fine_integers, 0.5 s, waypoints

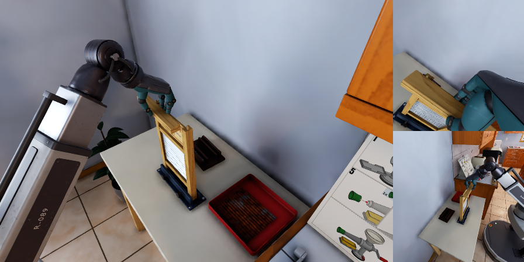R 600 37 392, 0 1 -100, 96 -28 -1, 27, tips 15 23 122, 21 64 123, 3 65 123, -13 66 119, -27 61 108. Base. Camera 229 -440 798, 57 50 -64, 64 -77 -4
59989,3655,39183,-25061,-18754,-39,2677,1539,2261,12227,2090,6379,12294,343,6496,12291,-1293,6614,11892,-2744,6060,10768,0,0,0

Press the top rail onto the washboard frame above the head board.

63748,1823,39445,-24794,-19169,33,1218,1539,4561,11527,2036,5129,12003,389,5769,12021,-1274,6501,11857,-2751,6053,10768,1,-6,-6
